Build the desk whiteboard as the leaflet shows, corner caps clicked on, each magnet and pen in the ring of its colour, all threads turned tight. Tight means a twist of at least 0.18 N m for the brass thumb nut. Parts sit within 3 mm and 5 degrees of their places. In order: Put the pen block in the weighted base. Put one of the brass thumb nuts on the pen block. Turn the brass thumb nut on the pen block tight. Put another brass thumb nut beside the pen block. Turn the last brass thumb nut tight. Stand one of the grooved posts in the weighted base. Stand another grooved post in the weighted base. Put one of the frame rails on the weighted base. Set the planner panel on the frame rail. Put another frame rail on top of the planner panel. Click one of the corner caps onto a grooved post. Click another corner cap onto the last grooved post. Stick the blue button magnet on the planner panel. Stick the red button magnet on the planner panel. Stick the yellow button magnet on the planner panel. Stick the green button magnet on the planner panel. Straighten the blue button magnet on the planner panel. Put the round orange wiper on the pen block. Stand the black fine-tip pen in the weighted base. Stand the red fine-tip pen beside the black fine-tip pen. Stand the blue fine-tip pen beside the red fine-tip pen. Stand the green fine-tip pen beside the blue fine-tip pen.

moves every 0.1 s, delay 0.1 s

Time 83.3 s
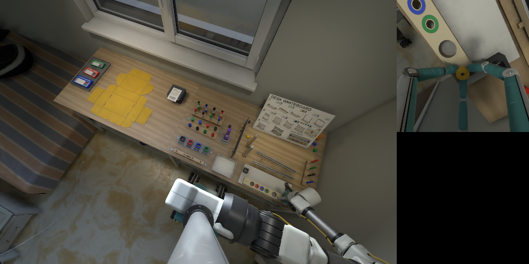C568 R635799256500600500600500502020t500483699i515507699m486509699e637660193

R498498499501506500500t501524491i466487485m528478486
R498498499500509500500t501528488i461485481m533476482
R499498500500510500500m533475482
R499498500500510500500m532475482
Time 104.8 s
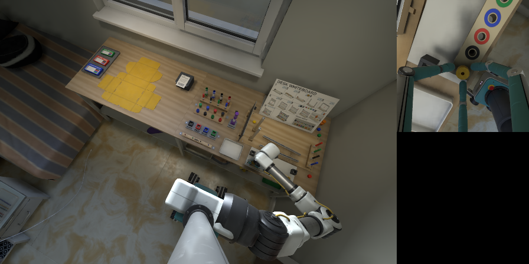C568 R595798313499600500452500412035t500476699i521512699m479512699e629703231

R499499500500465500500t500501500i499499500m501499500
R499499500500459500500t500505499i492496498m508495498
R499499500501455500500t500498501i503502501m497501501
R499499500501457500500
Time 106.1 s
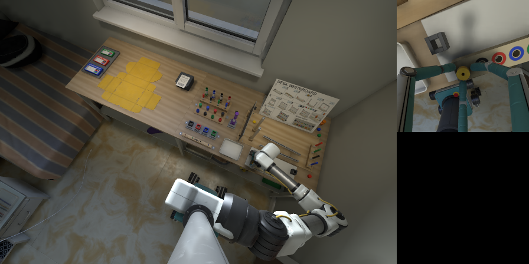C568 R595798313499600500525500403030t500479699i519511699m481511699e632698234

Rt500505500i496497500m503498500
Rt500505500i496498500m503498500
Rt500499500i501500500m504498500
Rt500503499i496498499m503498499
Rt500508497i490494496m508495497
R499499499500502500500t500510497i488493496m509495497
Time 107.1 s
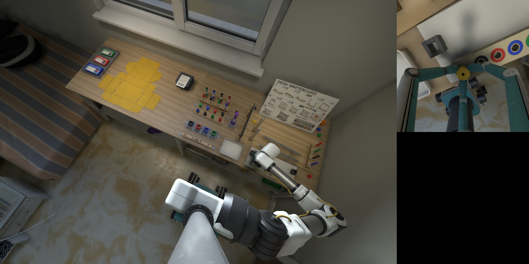C568 R595798313499600500508501400021t500484699i516508699m485509699e631699233

R499499499499566500500
R499499499499570500500i488496496m507493497
R499499499499571500500t500510497i486495496m508492497
R498499499499572500500i486495495m509492496
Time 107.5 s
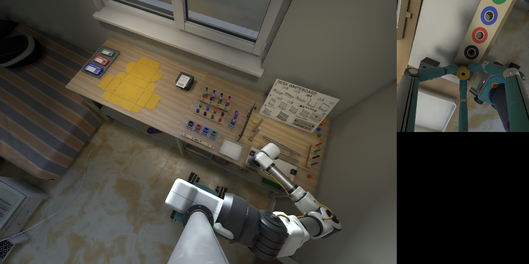C568 R595798313499600500429499429021t500484699i515508699m485509699e628705230

R498499499499571500500t500511497i486494495m510492496
R498499500500571499500t500512496i485493495m512492495
R498498500500571499500
R498499500500572500500
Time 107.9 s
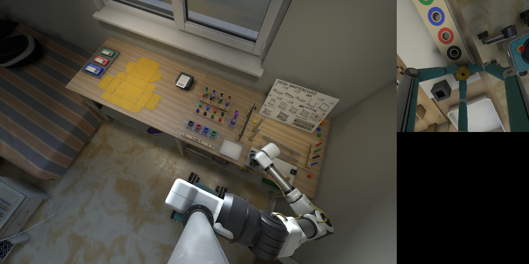C568 R595798313499600500400499495021t500484699i515508699m486509699e624709228

R498498500499572500500
R498499500499572500500e476524490
R498498500499571500500
R498499500500571500500
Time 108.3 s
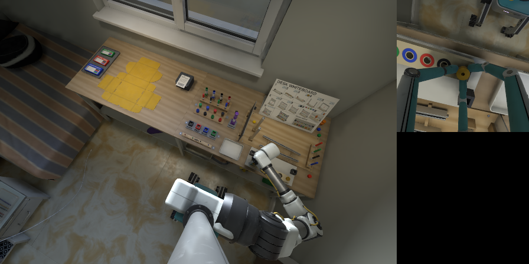C568 R595798313499600500430500572021t500484699i515508699m486509699e618717225

R498499500500571500500
R498499500500571500500
R499498500500571500500m512490495
R499498501499572499500
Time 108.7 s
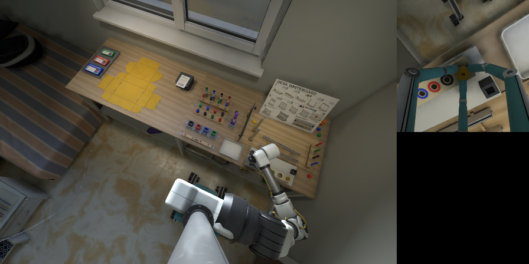C568 R595798313499600500517500599021t500484699i515508699m485509699e604728222

R499499501499572499500
R499499500499572499500t500510497i487494495m510492496
R499499500500571499500t500509498i489495496m508494497
R499499500500571499500t500510497i488494496m510493496
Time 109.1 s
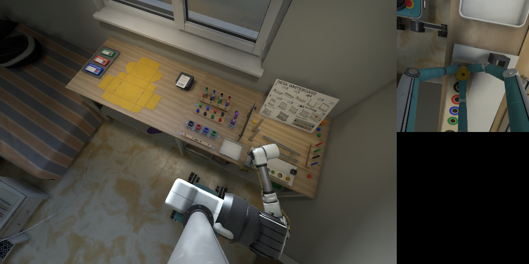C568 R595798313499600500585501553021t500484699i515508699m485508699e588738223

R499499500500571500500t500508498i490496497m508494497
R499499499499571500500t500509497i489495496
R499499499499571500500i490495497
R499499499499567499500i489494496m510493496e447511521
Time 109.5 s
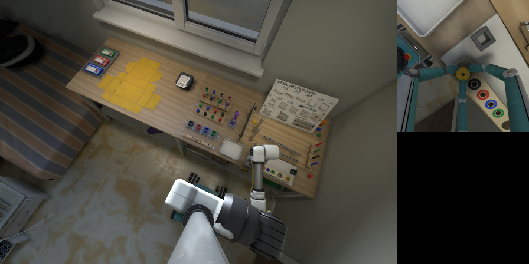C568 R595798314498600501598502482021t500484699i515509699m485508699e574743226

R499499499499548499500t500508498i490495497m508494497
hold
Ri489495496
Rt500509497i488495496m508493497
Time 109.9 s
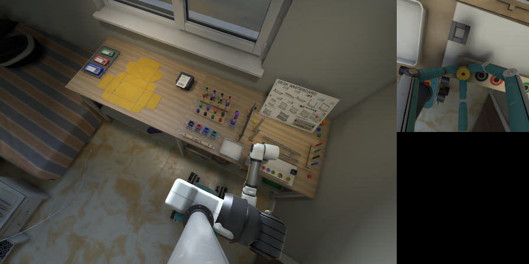C569 R596798313499600500576501435021t500484699i515508699m485509699e559746232

hold
Rt500507498i491496497m506495498
Rt500502499i497499499m502498499
R499498499500498500500t500499500i501500500m499500500
R499498499500489500500t500499500i501501500m499501500
R499498499500477500500t500499500i501501500m498501500
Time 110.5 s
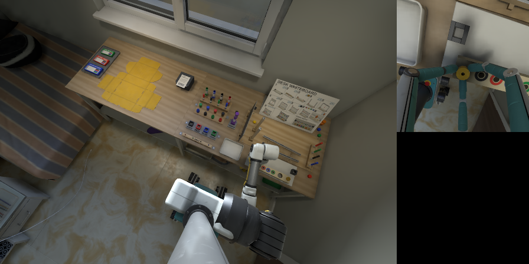C569 R596798313499600500576501436023t500482699i516508699m485509699e560746232

R499498500501458500500t500498500i502501500m498502500
R499499500501442500500t500497500i502501500m498502500e550490481
R499499500501432500500t500497500i502501500m499501500
R499499499500429500500i501501500m499500500
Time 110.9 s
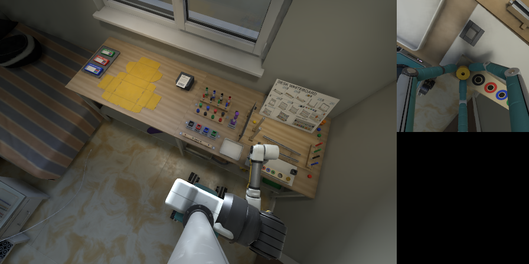C569 R596798313499600500596501472028t500480699i519510700m482511699e569744228

R499499499500428500500
R498499499500428500500i500501500
R499499500501428501500m499501501
R498499500501428501500
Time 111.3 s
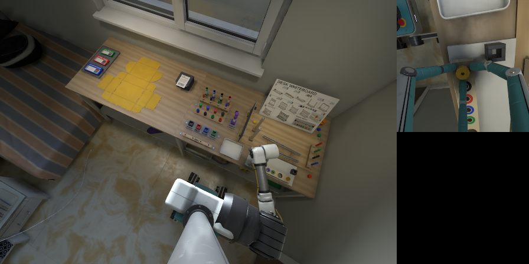C568 R596798313500600500579500562031t500478700i519511700m482511699e593736223

R499498500500428501500
R498498499500428500500
R499498499500428500500
R499499499500428501500
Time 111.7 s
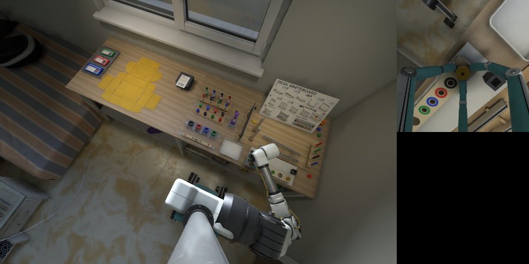C568 R595798313500600500516500599032t500478700i519511700m481512700e604728223

R499499500500428501500
R499499500500428501500
R498499500501428500500
R499499499501428500500
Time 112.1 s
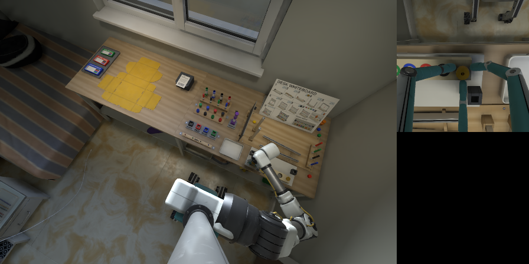C568 R595798313500600500436500577032t500478700i519511700m481512700e616719225

R499499499501427500500
R499499499500427500500
R499498500500427500500
R498498500500428500500
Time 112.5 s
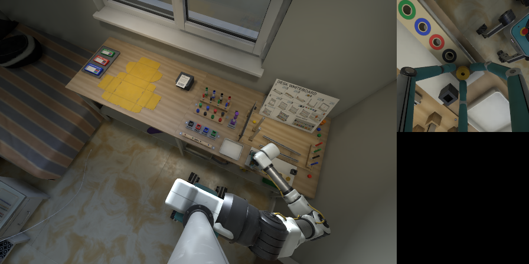C568 R595798313500600500400500502032t500478700i519511700m481512700e624711227

R499498500500428500500
R498499499500432500500
R499499499500451500500
hold
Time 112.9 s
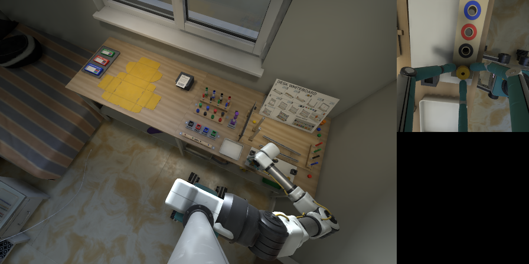C568 R595798313500600500432500426032t500478700i519511700m481512700e628704231

hold
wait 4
R499499500
R500499500
hold
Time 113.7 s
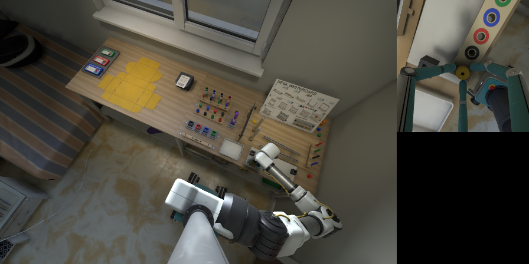C568 R595798313500600500450500413032t500478700i519511700m481512700e629703231

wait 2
Rt500503500i497498500m503498500
Rt500505500i495497500m505497500
Rt500505500m505497500
Rt500505500i495497500m505497500
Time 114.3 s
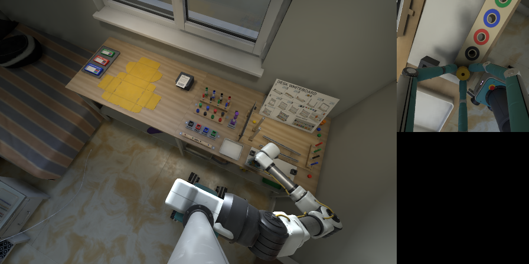C568 R595798313499600500450500413025t500482700i516509700m483510700e629703231

Rt500501500i498499499m503498499
Rt500505498i492496497m508495497
Rt500510496i487493494m514492494
Rt500512495i484491494m516490493
R498499500500501500500
R498498500500511500500t500509497i488494496m513491495
R499498500500524500500t500507498i490495496m510493496
R499498500500543500500
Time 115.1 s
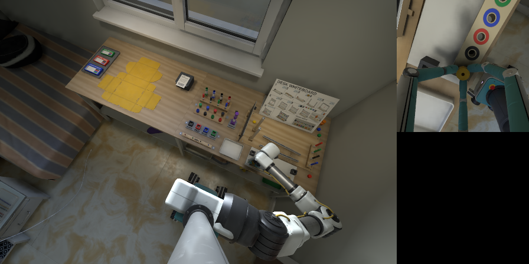C568 R595798313499600500448499415021t500484698i515508699m486509699e629703231

R499499499500558500500
R499499499500568500500m510492496
R499498500500572500500i488496497
R499498500500573500500
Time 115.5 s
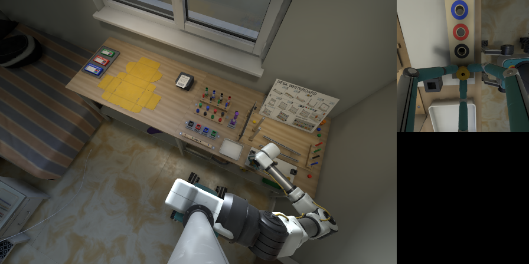C568 R595798313499600500409499459021t500483699i515507699m485510699e626707229

R499498500499573500500
R499499500499573500500e479523490
R499499500499573499500
R499499500499573499500
